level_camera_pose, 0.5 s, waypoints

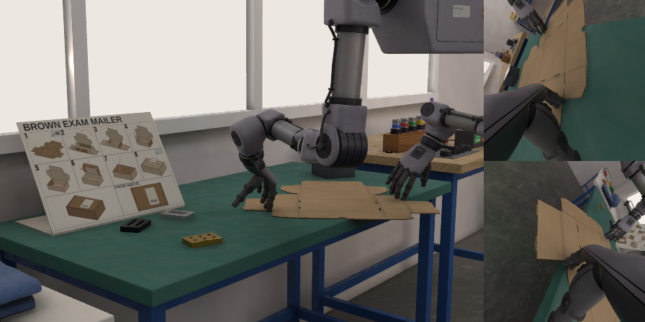R 515 395 1873, -8 92 39, -76 20 -62, 96, tips 15 -12 123, 26 103 125, 5 106 125, -16 106 122, -40 102 103. L 28 393 1676, -37 92 16, -77 -21 -60, 96, tips 15 12 123, 26 -103 125, 5 -106 125, -16 -106 122, -40 -102 103. Base. Camera 1221, 0 16 99, 100 0 0
R629599718492592539424520438096t500500500i500500500m500500500r500500500l500500500 L507598669463592516423479440096t500500500i500500500m500500500r500500500l500500500 B500500500

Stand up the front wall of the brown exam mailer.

R634599695493592539425521438096i500505498 L508599680462591515423478439096i501495498
